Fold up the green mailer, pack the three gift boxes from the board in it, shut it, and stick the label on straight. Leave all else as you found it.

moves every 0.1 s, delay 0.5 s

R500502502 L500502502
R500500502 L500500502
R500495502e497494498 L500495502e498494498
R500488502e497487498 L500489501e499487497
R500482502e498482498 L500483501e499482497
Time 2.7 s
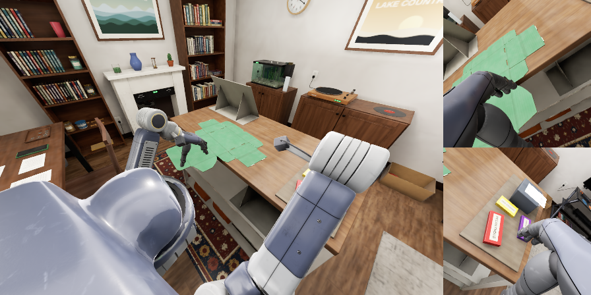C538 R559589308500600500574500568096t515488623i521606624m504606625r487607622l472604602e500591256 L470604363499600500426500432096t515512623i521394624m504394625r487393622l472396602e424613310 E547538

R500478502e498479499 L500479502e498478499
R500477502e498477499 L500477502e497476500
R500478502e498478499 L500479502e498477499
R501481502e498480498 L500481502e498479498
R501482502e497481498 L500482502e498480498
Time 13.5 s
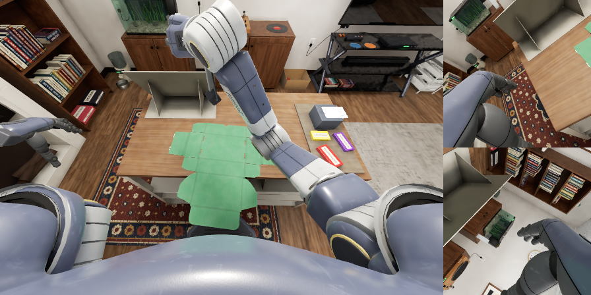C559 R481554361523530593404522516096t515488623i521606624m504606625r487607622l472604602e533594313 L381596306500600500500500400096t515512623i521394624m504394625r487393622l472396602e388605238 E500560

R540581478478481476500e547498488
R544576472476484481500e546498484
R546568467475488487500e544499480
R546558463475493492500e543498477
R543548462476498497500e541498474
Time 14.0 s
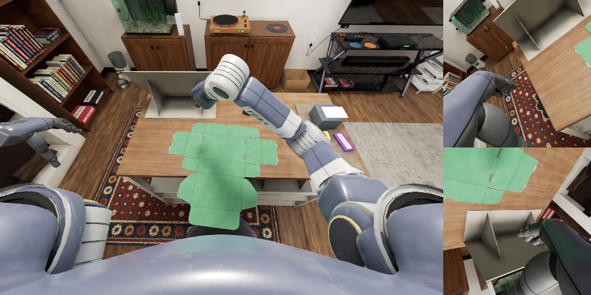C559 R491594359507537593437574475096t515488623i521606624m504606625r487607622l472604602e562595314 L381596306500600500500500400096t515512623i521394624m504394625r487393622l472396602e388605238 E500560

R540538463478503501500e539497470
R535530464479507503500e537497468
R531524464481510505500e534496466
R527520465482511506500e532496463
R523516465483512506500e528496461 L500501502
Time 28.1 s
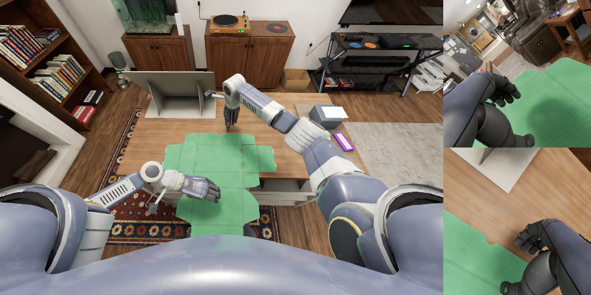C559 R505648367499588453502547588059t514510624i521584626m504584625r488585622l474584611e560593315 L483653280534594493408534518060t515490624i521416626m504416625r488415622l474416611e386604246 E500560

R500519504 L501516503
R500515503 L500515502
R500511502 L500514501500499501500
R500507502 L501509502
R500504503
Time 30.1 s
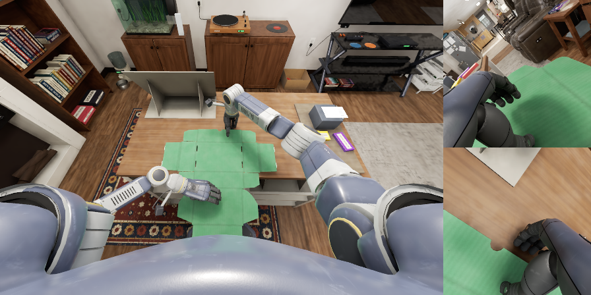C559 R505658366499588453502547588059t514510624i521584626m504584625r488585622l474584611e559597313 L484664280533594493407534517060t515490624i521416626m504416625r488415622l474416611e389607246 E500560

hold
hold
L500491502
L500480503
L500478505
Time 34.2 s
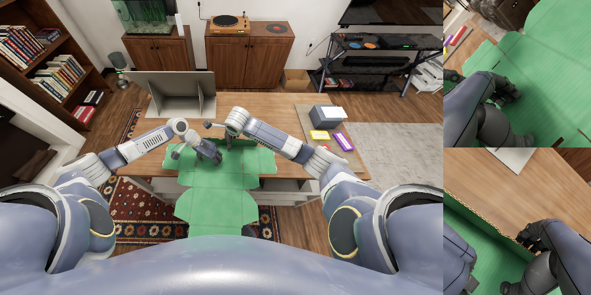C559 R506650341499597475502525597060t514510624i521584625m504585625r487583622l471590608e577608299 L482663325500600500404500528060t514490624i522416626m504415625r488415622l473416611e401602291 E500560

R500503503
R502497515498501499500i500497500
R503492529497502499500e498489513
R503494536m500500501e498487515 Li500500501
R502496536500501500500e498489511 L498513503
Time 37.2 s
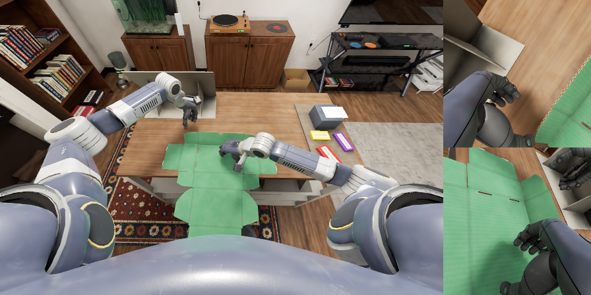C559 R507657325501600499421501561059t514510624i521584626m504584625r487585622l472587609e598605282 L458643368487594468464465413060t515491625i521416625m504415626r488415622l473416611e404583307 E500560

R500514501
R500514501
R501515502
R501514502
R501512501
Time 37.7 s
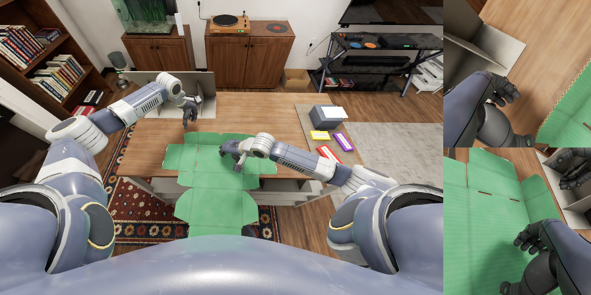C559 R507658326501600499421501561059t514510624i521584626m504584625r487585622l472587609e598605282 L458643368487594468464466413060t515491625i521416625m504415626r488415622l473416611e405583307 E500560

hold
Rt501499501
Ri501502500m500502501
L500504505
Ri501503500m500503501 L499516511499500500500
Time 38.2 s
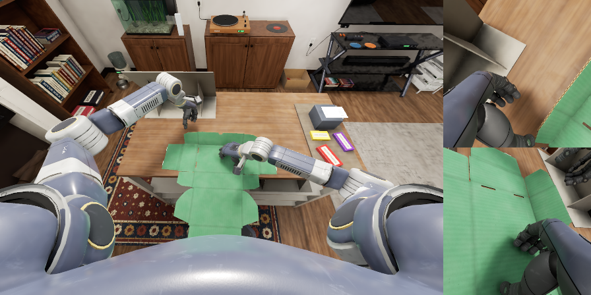C559 R506663326499600500421499561058t514510624i521583625m504583625r487585622l472587609e598607281 L458643368487594468464466413060t515491625i521416625m504415626r488415622l473416611e405583307 E500560

Rt502500500 L499530516498500500500
Ri501503500m500504501 L500538512498499501500
L499537503498499501500e496510492
Ri500504500 L498524490500497500500e482507485
Rm500504501 L498509480502495499500
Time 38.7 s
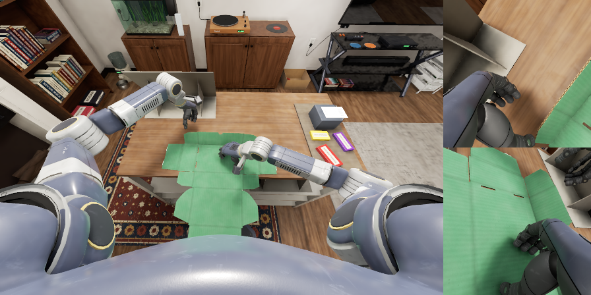C559 R506663326500600500421500561058t514509625i521583625m504583625r487585622l472587609e597607282 L458643369487594468464466413060t515491625i521416625m504415626r488415622l473416611e405583308 E500560

Rt502499500m500505501 L498502475502495499500
L500502474503496499500
L505501475505497498500t501501500
L511500477507499498500e476506473
Rm499506501 L517499481507500498500e484505480
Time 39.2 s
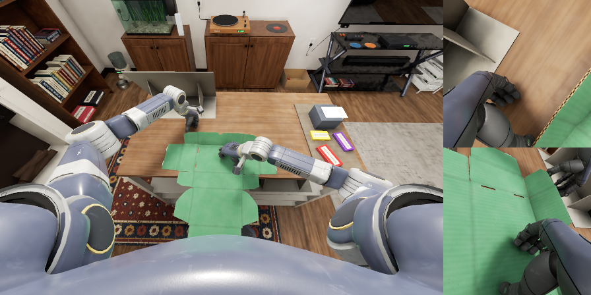C559 R506663326500600500421500561059t515509624i521584625m504583625r487585622l472587609e597607281 L457659369487593465467463413060t515490625i521416625m504415626r488415622l473416611e409589307 E500560

L522500485506500498500t501502500e491507485
Rt503499501 L525501492505500498500e498507492
L526502498504500498500
L527504505
L526505511501500500500t502501500
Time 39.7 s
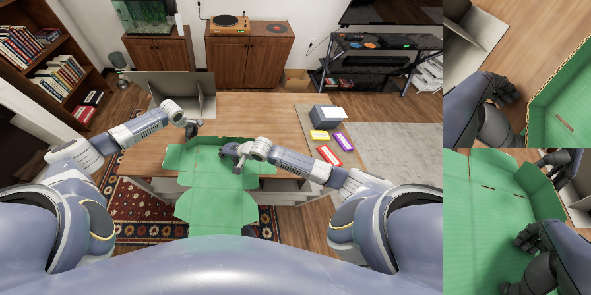C559 R506663326500600500421500561059t514509624i521584625m504583625r487585622l472587609e598607282 L459658355492596474472472408059t514490625i521416625m504415626r488415622l473416611e398594296 E500560

L522506515502500500500
Rt504499500 L517506517
Rm500505502 L513506520502500499500t502499500
Ri500501500 L510506520e504498505
L506505513501500500500t501498500
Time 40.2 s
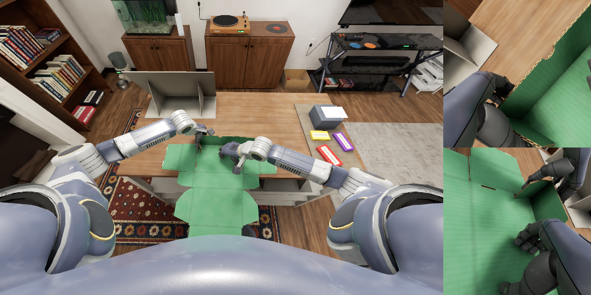C559 R506663326500600500420500561060t514510625i521585625m504584625r487585622l472587609e597607282 L473658351495598482471482406061t514492624i521416625m504415626r488415622l473416611e402597297 E500560

Rt504499500i499500500 L502503506501500500500t501497500
Ri500499500
Lt500497499
Ri500498500m500506502 L498501501t500497499
Rt504499501 L492493489
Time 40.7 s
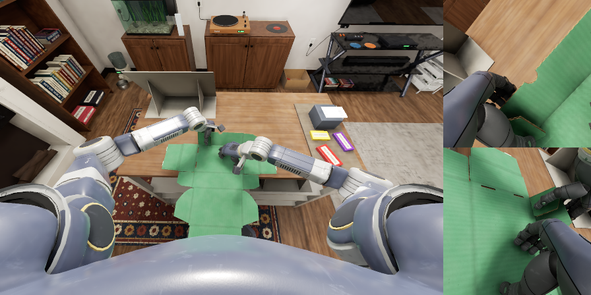C559 R506663326500600500420500561061t515509624i521586625m504584625r487585622l472587609e597607282 L482660359496599485471485406062t516493624i521416625m504415626r488415622l473416611e410598303 E500560

L485485478t499498500
L479480476
L476477480500501500500t499500501e466490476
L478476486504506498500t500501501
Rm499506502 L483478490507512497500
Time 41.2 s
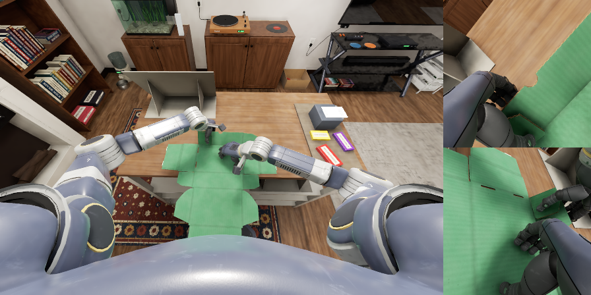C559 R506663326500600500420500561061t515509624i521585625m504584625r487585622l472587609e597607282 L482659360496599487471486405060t516491624i521416625m504415626r488415622l473416611e410597303 E500560

L486481491508515496500t500501500
L487485491508515496500i501502500
L487491490506516496500
Rt503499500 L486496489505517496500e473482464
L486499488505517496500e474478464
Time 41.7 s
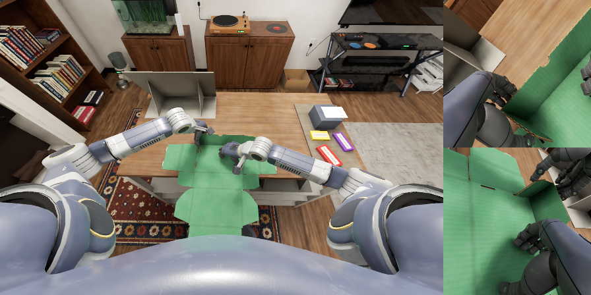C559 R506663326500600500420500561060t515509625i521584625m505584625r487585622l472587609e597607282 L471648348497599490467490406060t515490624i521414625m504415626r488415622l473416611e396595293 E500560

Rm499507501 L486500486504517495500i499500500
L487503483504516494500
L486507481504515493500
Rt504499500 L486511479504514492500e489497451
L486514479504514492500e498519441
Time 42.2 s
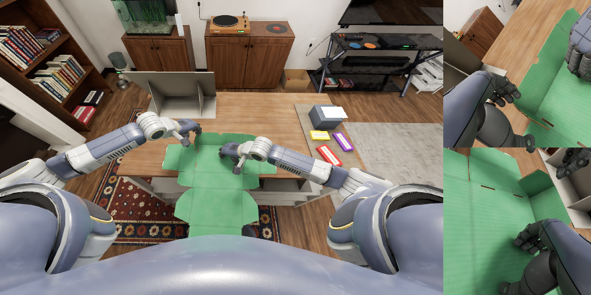C559 R506663326500600500420500560060t515509625i521584625m504584625r487585622l472587609e597607282 L464640342504600505441506420060t515491624i522416625m504415626r488415622l473416611e383588278 E500560

L488515477504514491500
L488514476504515491500
Rt504499500 L488514476504516491500
L488515476504516491500
L487515475504515491500
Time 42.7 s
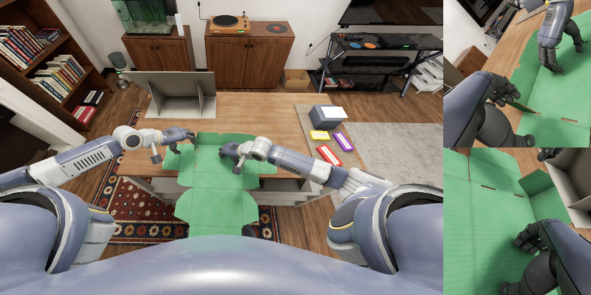C559 R506663326500600500420500561060t515509624i521584625m504584625r487585622l472587609e597607282 L457641331518598511422521441060t515491624i521416625m504415626r488415622l473416611e375580262 E500560

L487515475504515491500e510506470
L489519478504515492500
L491523481503514492500
L496531487501512493500
Rm499507502 L502539494500510495500e508512504
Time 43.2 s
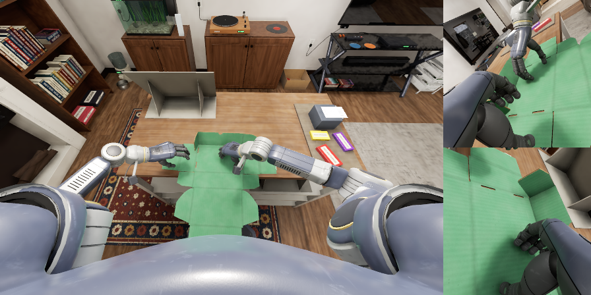C559 R506663327500600500420500561060t515509624i521584625m504584625r487585622l472587609e598607282 L452648316538592511414540466060t515491624i521416625m504415626r488415622l473416611e382597240 E500560

Ri501500501 L503530499500506498500
hold
Rt504500501 L499503502
hold
Ri500501500
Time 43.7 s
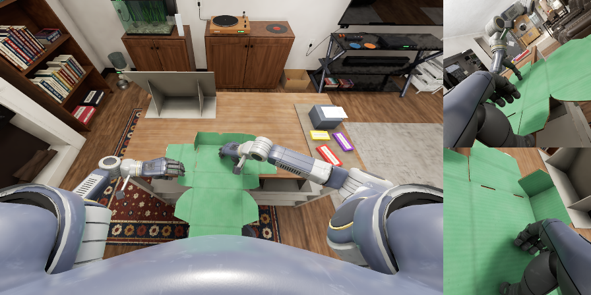C559 R506663327500600500420499561060t515509624i521584625m504584625r487585622l472587609e598607282 L448658304555583506417555491060t515491624i521416625m504415626r488415622l473416611e388604237 E500560

hold
Rt502499500i500503499m500505501 L498503503
Rt500504500i500500499m500499500 L498503504
Rt499507500i500498500m500498500
Rt499506500 L499502503
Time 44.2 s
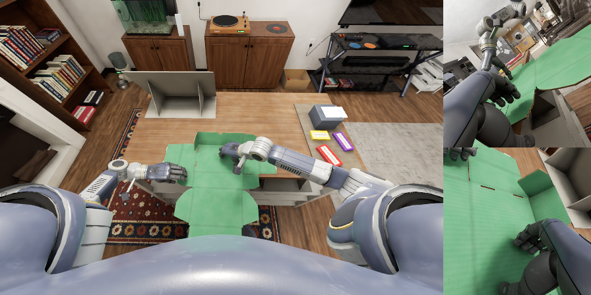C559 R506663327499600501421499561060t516509624i521584626m504585626r487585622l472587609e598607282 L449665303557582503418557496060t515491624i521416625m504415626r488415622l473416611e389607241 E500560

Ri500499500
Rt500505500
Rt500504500 L504502502
Rm501499500 L515503502
Rt500503500i500501500 L523501501
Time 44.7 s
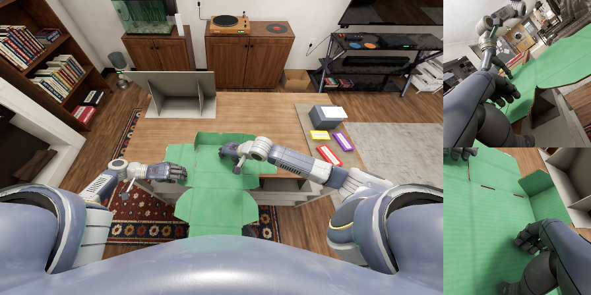C559 R506663327500600500421500561061t516509625i521585625m504584625r487585622l472587609e598607282 L448665303557582503418557496060t515491624i521416625m504415626r488415622l473416611e389607241 E500560

L522495502500501501500
L517488503500501503500e494490487
Rt500502500 L512481503499500504500e490485486
L511477503499500503500t500496500e490484485
L514477502t500495501e492487485
Rt500502500 L517480502t500494501e494490486
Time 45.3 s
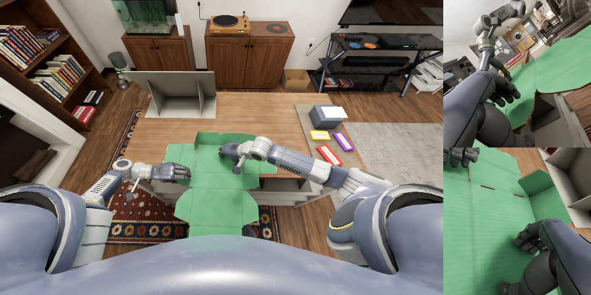C559 R506663326500600500421500561061t515509624i521584625m504584625r487585622l472587609e598607282 L454665303557582503418557496060t515491624i521416625m504415626r488415622l473416611e391609241 E500560

L520484502e496493488
L524489502t500496500l499497499e499496490
L526495501e501499492
L526502501e502502494
L526509502e504505495
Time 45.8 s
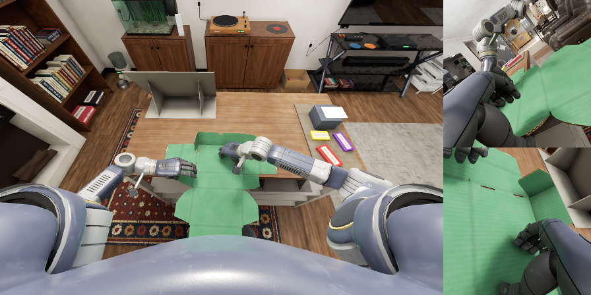C559 R506663327500600500421500561061t515508624i521584625m504584625r487585622l472587609e598607282 L461654303552585502415552496062t515493624i521416625m504415626r488415622l473416611e387605241 E500560

L524515502e505506495
L520521502
L514521502t500498499
L507512502t500499499
hold
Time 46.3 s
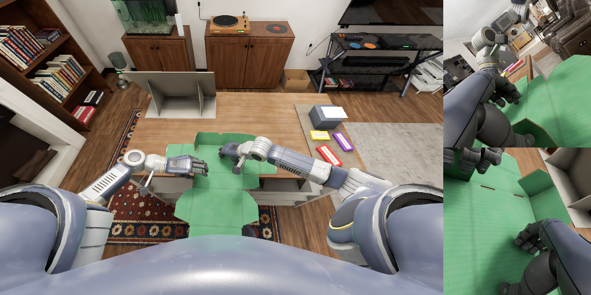C559 R506663327500600500421500561061t515509624i521584625m504584625r487585622l472587609e598607282 L474649302553585502415553496060t515490625i521416625m504415626r488415622l473416611e388606244 E500560

Lt500501500
Lt500502500
L495498503500500501500
L484485504500500503500t500503501
L473476505500500503500t500503501
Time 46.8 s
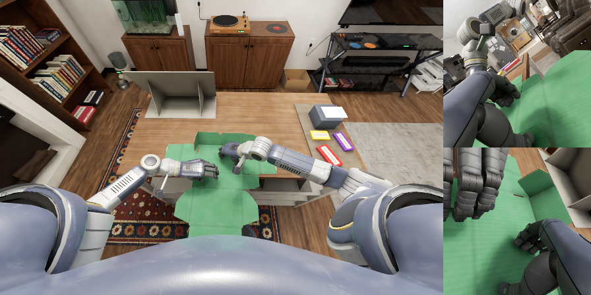C559 R506663326500600500421500561061t515509624i521584625m504584625r487585622l472587609e597607282 L483656302553585502415553496057t515488624i521416625m504415626r488415622l473416611e392611247 E500560

L463478507500499502500
L458483511500497501500e485476474
L456486515500496500500e488478476
L456492521499497500500t500499500e492484483
L458503530499498500500e495492495
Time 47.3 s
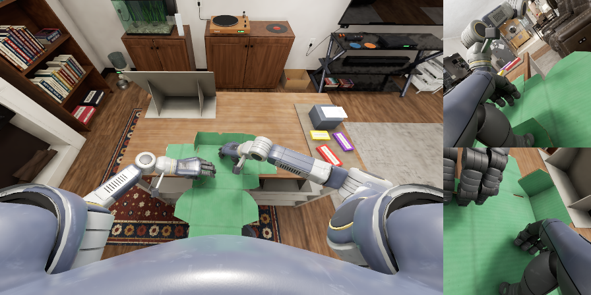C559 R506663326500600500421500561061t515509624i521585625m504584625r487585622l472587609e597607282 L479651302551586502414551496059t515490624i521416625m504415626r488415622l473416611e390609246 E500560

L460510535500498500500e497496505
L461513537e497497510
L461513537500499501500e497496513
L462513537500498501500e498496515
L466516535500498500500e500497517
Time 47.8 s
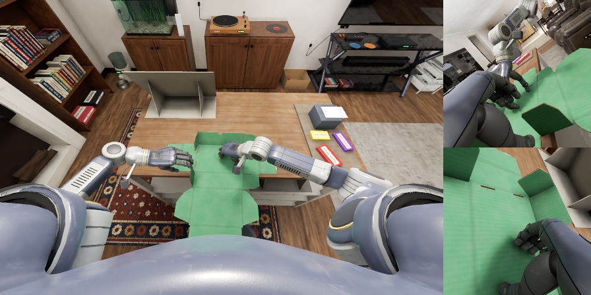C559 R506663327500600500421500561061t515509624i521585625m504584625r487585622l472587609e597607282 L455643310550587505414550491060t515491625i521416625m504415626r488415622l473416611e383599242 E500560

L477524533500499499500e504502519
L489528527
L498525515
L502518505500500500500
L506510502
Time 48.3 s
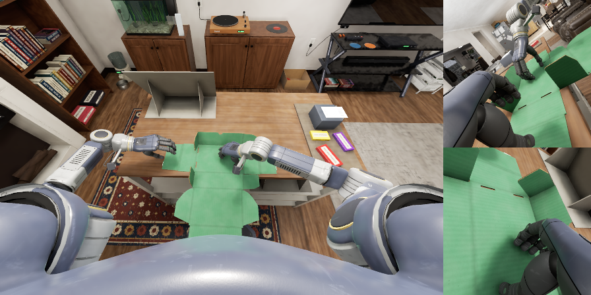C559 R506663326500600500421500561061t515508624i521584625m504584625r487585622l472587609e598607282 L434649329550587507414550489060t515491625i521416625m504415626r488415622l473416611e382599256 E500560

L509505502
L511504502t500501500
L511502502
L507497502
L505493502t501498500e491495481
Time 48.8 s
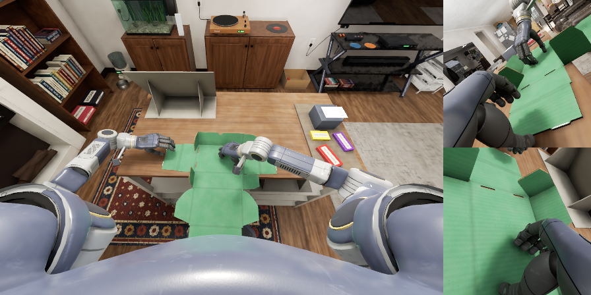C559 R506663326500600500421500561061t515508624i521584625m504584625r487585622l472587609e598607282 L431659336551586507415552489059t515490625i521416625m504415626r488415622l473416611e387601269 E500560

L504488502
L506485501t502494500
L508483501t502492500
L511483501t503490500
L514484501499500499500t503488500e491494481
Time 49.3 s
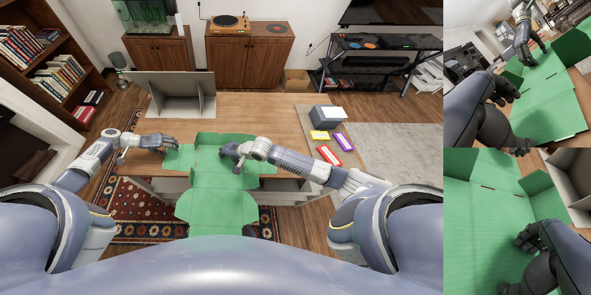C559 R506663326500600500421500561061t515508624i521584625m504584625r487585622l472587609e598607282 L435657336550586507415551489065t514495624i521416625m504415626r488415622l473416611e387602268 E500560

L515487501t504487500
Lt504486500
L506501501t504486500
hold
Lt504488500
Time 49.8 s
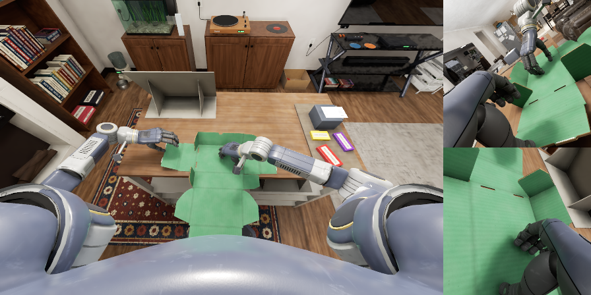C559 R506663326500600500421500561061t515508624i521584625m504584625r487585622l472587609e598607282 L438647336550586507414551489067t513498624i521416625m504415626r488415622l473416611e385599266 E500560

hold
hold
hold
L494501502t503492500
L484499502t503493500
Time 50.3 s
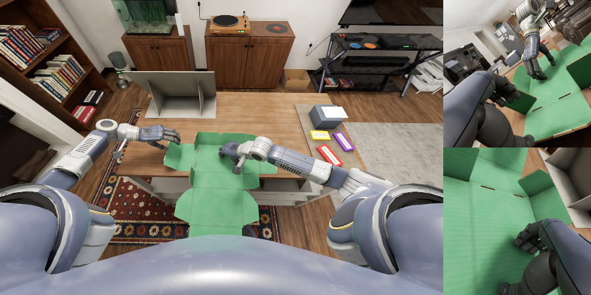C559 R506663326500600500421500561061t515508624i521584625m504584625r487585622l472587609e598607282 L441644336550586507414550489060t515491624i521416625m504415626r488415622l473416611e383597265 E500560

L475509504t499503501
L474524504t498508500e499501490
L483534505t498508500e502505494
L495536506e505509495
L508526506t499502500
